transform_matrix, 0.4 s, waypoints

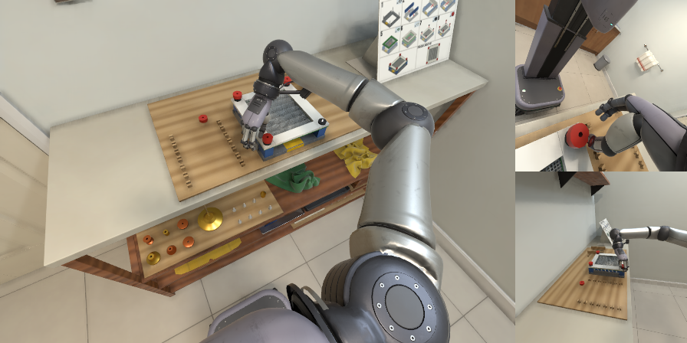R 477 -212 975, 0 0 -100, -46 89 0, 33, tips 10 22 103, 20 67 105, 5 67 105, -8 34 55. Base. Head -27 56. Camera 115 -32 1415, 50 -25 -83, -45 -89 0
matrix: -0.888 -0.460 0.001 0.477 -0.460 0.888 0.001 -0.212 -0.001 0.001 -1.000 0.975; gripper: 0.033; thumb: 0.010 0.022 0.103; index: 0.020 0.067 0.105; middle: 0.005 0.067 0.105; ring: -0.008 0.034 0.055
base: 0.000 0.000 0.000
head: -0.464 0.970

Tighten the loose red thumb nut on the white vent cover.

matrix: -0.888 -0.460 0.001 0.475 -0.460 0.888 0.000 -0.242 -0.001 0.000 -1.000 0.974; gripper: 0.048; thumb: 0.012 0.006 0.105; middle: 0.005 0.068 0.105
